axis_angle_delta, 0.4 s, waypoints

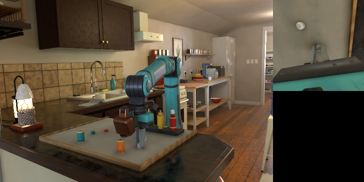R 573 430 30, 0 0 -100, -39 92 0, 16. Camera 1010 1173 337, -50 -86 -12, -86 51 -4

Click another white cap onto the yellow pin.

position: -2.8 -1.7 3.2; gripper: 0.0
